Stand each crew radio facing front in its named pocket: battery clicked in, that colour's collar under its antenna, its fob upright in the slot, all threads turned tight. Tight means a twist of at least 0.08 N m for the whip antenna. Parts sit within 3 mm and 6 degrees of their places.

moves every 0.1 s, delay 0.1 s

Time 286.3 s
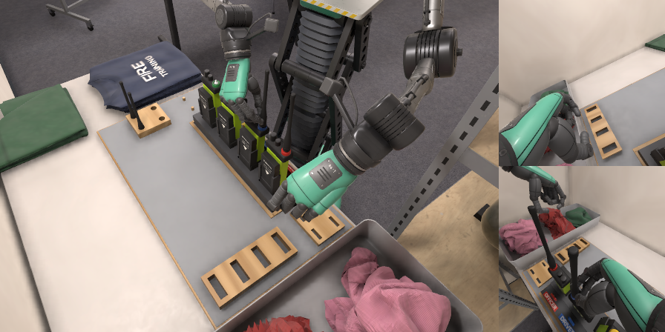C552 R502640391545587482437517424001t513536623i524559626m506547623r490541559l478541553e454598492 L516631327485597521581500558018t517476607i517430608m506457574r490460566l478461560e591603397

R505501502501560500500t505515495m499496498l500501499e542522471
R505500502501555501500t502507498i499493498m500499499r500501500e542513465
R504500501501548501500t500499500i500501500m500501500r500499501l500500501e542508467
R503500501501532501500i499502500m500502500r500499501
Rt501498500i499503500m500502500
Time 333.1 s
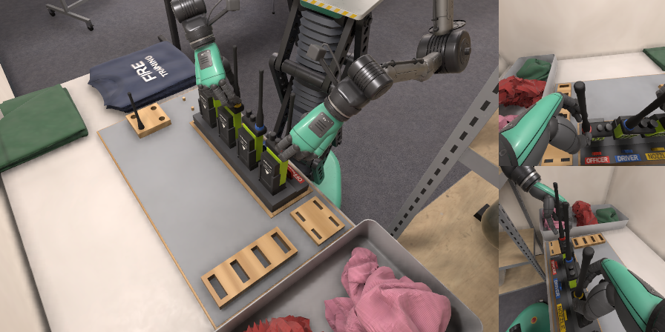C552 R488640411542588523516518403025t515527624i523567625m507566625r490540566l479539559e445593506 L518641370469588537553483583026t515473624i524433626m506433625r490460566l479460559e612618422

R504498495500444499500 L502500504500464500500i500507500m500505500
R505499496499444500500i500496500m500495500 L501500504500464500500t500496500i500507500m500505500
R505499497499444500500t500503500i500496500m500495500 L501500504500464499500t500501500i500507500m500505500
R504499498500449500500i500496500m499500500 L500501503501468499500i500507500m500505500
R504499499500456500500t500498500i500495500m500501500 L500501503501472499500t501501500i499501499m500505500e481507516
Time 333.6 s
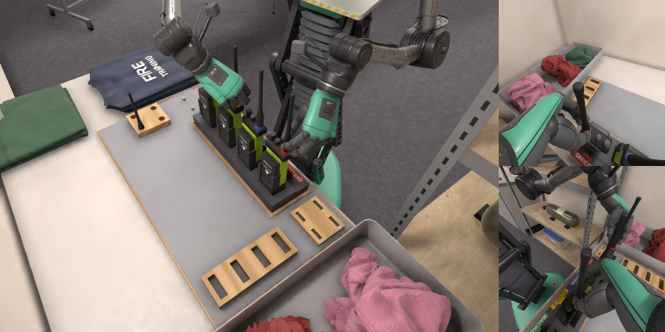C552 R489640410506587548589517459015t515531624i523561625m506560626r490540566l479539559e457588476 L518640371453587512494483598015t514471624i525443626m506441626r490460566l479460559e605624437

R502499500500472500500i500495500 L499500503500482500500i499500499m500505500
Rt500506499i500498499m500496499 Lt501495499i499505499m500501499
Rt501514497i499496498m499492498r500500497l500500498 Lt502487497i499509498m500504497r500499498l500500499
Ri499496498 Lt502483495i498510497m499506496r500500497l500500497
R498500500500513500500i499494498m500494498r500500497l501500497 L499500500500509499500r500500497
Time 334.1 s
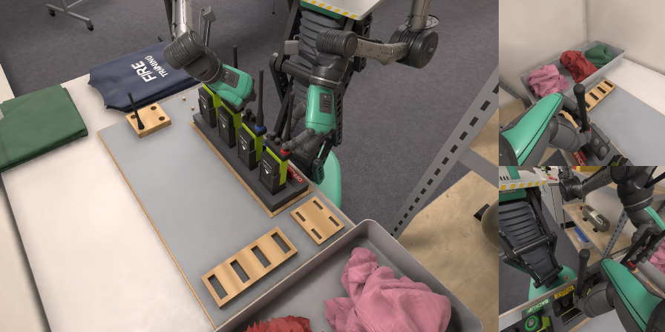C552 R489639410494587548597516482012t515532624i523559625m506560626r490540564l479539558e462586469 L518640371451587504478483596012t514470624i524445626m506443625r490460564l479460558e602625440

R497501501500528501500t502512496m500493496r500500497 L499500498500519499500i498510497m499507497r500500497l501500497
R495501502500542501500t502513496i499493497m500492496r500500497l501501497 L500501497501529500500t503484496r500500497e522491476
R495501503500551500500t503515495i499493497m499491496r500500497e470514555 L499500497501535501500t503483495i498511496m500508497r500500497l500499498e527485467
R495501504500556500500t503517494i498492497m499490495r500500497l500500498 L498500497500538500500t503481494i497511495m500509496r500500497l500500498
R496501505500557500500r500501497l500500498 L498500498500538500500t503479494i496512495m500510496l500500498
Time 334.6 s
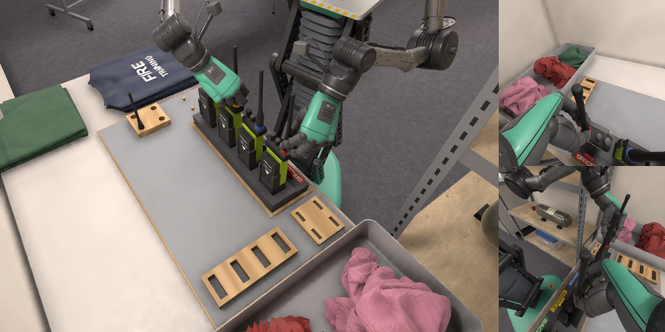C552 R488639410527588540560517422011t514533624i524558625m506560625r490540560l479540554e449591491 L518640370460588527527483595011t514470624i525446626m506443625r490460560l479460554e612620427

R497501506500556500500l500500498 L498500498500537501500t503479493r500499497l500499498
R498501506500554500500l500501498 L498500498500537501500l500499498
R500501506500553500500m500489495r499501499e503514544 L498500498500536501500
R501502506500553500500e512521534 L497500498500536500500t504480493i496513495r499499499l500499499
R502502506500555500500 L497500499500537500500
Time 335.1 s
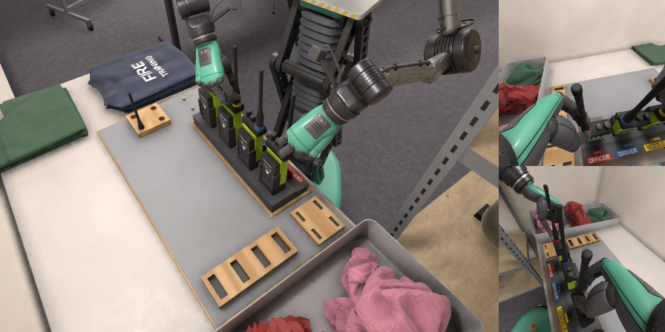C552 R488639411548588500469517406011t514533624i523559625m506560625r490541557l479541552e447597516 L518641370485588545579483559011t514469624i524445626m506442626r490459557l478459552e611612411

R503501506500556500500t504517495r500501499l500501499 L497500499500537500500
R503501505500556500500 L497500500501538500500i497514494r500498499
R504501503500556500500t504516495i499492497e536533481 L496500501501538500500t504481494r500499499
R504501502501553500500t502508498i500496499m500495498e539530471 L497500501500535500500t502491498i499506498m500505498
R505500502501547501500t499500500i500501500m500501500r500499501l500499501e538524468 L497500501500530501500t500499500i500499500m500499500r500501501
